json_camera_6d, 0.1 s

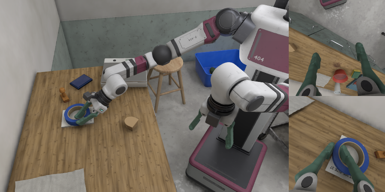R -263 94 934, -75 65 15, -42 -63 65, 15. L 196 112 681, 0 72 70, 82 41 -41, 100. Camera 756, 0 -72 -70
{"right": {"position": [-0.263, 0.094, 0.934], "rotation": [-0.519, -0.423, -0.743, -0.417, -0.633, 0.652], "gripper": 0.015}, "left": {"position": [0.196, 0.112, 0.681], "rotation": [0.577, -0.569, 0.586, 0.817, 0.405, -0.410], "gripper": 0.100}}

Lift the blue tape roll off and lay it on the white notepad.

{"right": {"position": [-0.263, 0.095, 0.935], "rotation": [-0.519, -0.420, -0.745, -0.418, -0.635, 0.649], "gripper": 0.031}, "left": {"position": [0.196, 0.113, 0.681], "rotation": [0.577, -0.569, 0.586, 0.817, 0.405, -0.410], "gripper": 0.100}}
